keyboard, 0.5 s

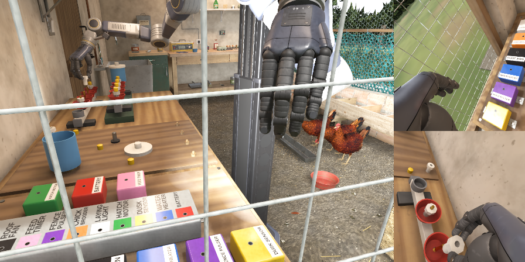R -520 195 1181, 0 100 0, -52 0 -85, 23, tips 15 28 124, 23 66 125, 6 66 125, -10 42 56, -22 42 51. L 108 111 342, 0 100 0, 37 0 93, 96, tips 15 12 123, 21 -106 124, 4 -106 125, -13 -107 122, -28 -104 102. Base. Camera 1221, -1 38 93, 100 2 0

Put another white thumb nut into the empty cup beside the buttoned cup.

R> a32 f17 w75 q6 x15
